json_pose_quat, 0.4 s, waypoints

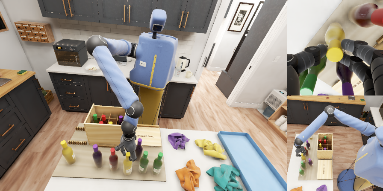R 855 136 237, 0 1 -100, -54 -84 -1, 22, tips 0 -25 177, 15 20 178, -15 17 178. Base. Camera 1250 305 1016, -77 -22 -59, -34 94 9
{"arm": {"position": [0.855, 0.136, 0.237], "rotation": [0.003, -0.960, 0.280, 0.001], "gripper": 0.022, "thumb": [0.000, -0.025, 0.177], "index": [0.015, 0.020, 0.178], "middle": [-0.015, 0.017, 0.178]}, "base": [0.000, 0.000, 0.000]}

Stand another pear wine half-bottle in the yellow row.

{"arm": {"position": [0.855, 0.137, 0.245], "rotation": [0.000, -0.960, 0.280, -0.002], "gripper": 0.001, "thumb": [0.000, 0.005, 0.163], "index": [0.015, -0.002, 0.169], "middle": [-0.015, -0.005, 0.169]}, "base": [0.000, 0.001, 0.000]}
